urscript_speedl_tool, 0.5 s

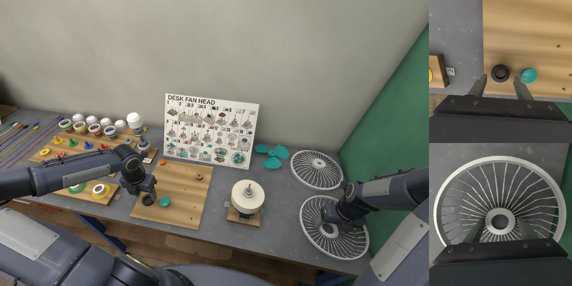R 415 693 259, 0 100 0, 98 0 -20, 74. L -266 659 366, 0 100 0, 98 0 -21, 60. Base. Camera 712, 0 71 70, 100 0 0

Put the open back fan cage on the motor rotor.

speedl(in_tool([0.000, -0.001, 0.000, 0.00, 0.00, 0.00]), a=5) # right
rq_move(123) # right
speedl(in_tool([0.000, 0.000, 0.000, 0.00, 0.00, 0.00]), a=5) # left
rq_move(117) # left
set_base([0.000, 0.000, 0.000])
